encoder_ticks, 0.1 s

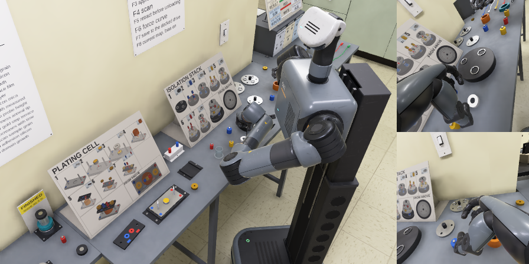R joints -52 20 74 73 116 -87 -29, -41 -623 95, 60 52 -61, 66 -75 1, 18, tips 17 23 108, 26 71 109, 6 44 75, -13 40 67. L joints 59 -1 -100 104 25 -55 50, 189 -284 61, 0 0 -100, -11 99 0, 27, tips 17 -17 108, 27 -76 109, 6 -44 75, -13 -40 67. Torso joints 754. Base. Camera 505 948 1167, -6 -74 -67, -100 8 0
1453,2280,2889,2877,3370,1054,1724,18,17,23,108,26,71,109,6,44,75,-13,40,67,2725,2041,909,3236,2329,1417,2612,27,17,-17,108,27,-76,109,6,-44,75,-13,-40,67,754,0,0,2048

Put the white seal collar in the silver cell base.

1468,2339,2924,2738,3357,1074,1712,18,17,23,108,26,71,109,6,44,74,-13,40,67,2725,2040,910,3235,2330,1417,2612,27,17,-16,107,26,-76,109,6,-44,75,-13,-41,66,754,0,0,2048
